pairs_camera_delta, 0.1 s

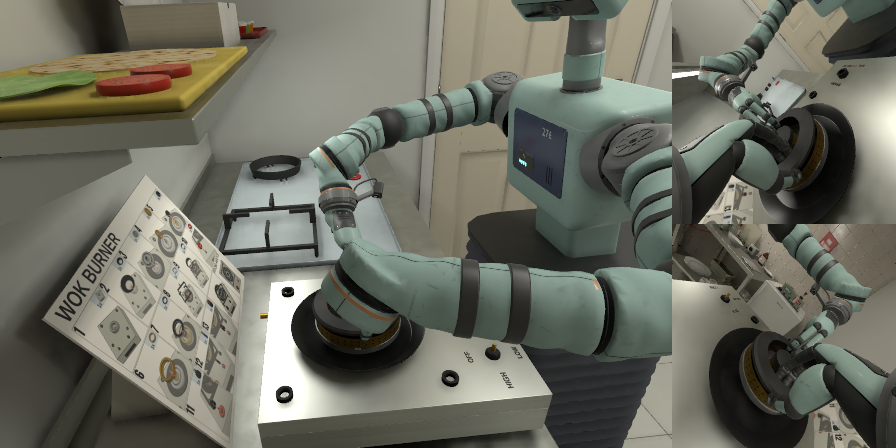R 26 91 681, 5 95 31, 9 30 -95, 16, tips 13 26 104, 19 54 105, 5 55 104. L 38 142 579, 2 81 59, 10 58 -81, 16, tips 13 -26 104, 19 -54 105, 5 -54 105. Base. Camera 537, -4 -88 -47

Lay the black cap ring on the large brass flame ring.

R: position x=+1 y=+4 z=+2 rotation rx=-0.1 ry=+0.0 rz=+0.0 grip=-15 thumb thumb_x=+2 thumb_y=+18 thumb_z=-6 index index_x=-1 index_y=-7 index_z=-2 middle middle_x=+0 middle_y=-6 middle_z=-3 | L: position x=+0 y=+4 z=+3 rotation rx=+0.1 ry=+0.0 rz=+0.0 grip=-15 thumb thumb_x=+1 thumb_y=-18 thumb_z=-6 index index_x=-1 index_y=+7 index_z=-2 middle middle_x=+0 middle_y=+8 middle_z=-3 | base forward=+0 left=+0 turn_left=+0.0
